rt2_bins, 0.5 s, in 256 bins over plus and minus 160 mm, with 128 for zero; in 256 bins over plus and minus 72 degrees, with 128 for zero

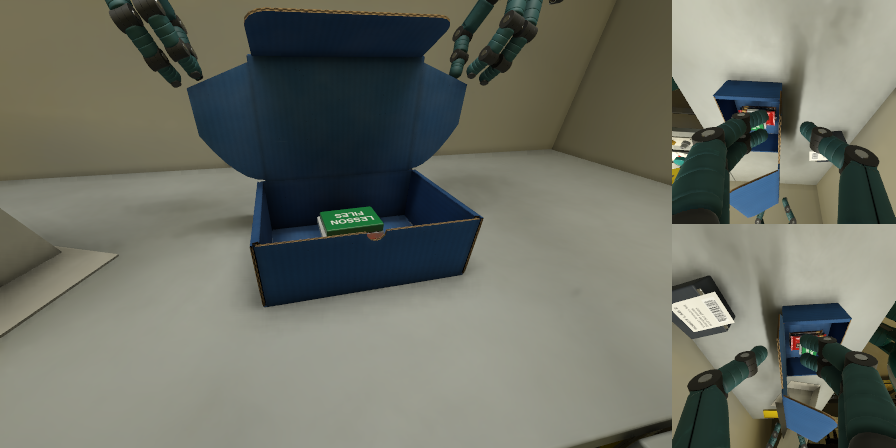R 564 -280 1047, -1 35 -94, -100 -2 1, 35, tips 0 -27 145, 12 25 146, -12 26 146. L 568 84 1049, -1 -34 -94, 100 1 -1, 35, tips 0 27 145, 12 -25 147, -12 -26 146. Base. Head -11 31. Camera 196 -18 1047, 84 -17 -52, -20 -98 0

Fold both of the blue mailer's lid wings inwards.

0 132 136 99 128 131 127 211 128 134 128 128 122 128 128 123 128 128 117 99 128 131 127 217 128 121 128 128 135 127 128 134 128 128 128 128 128 128
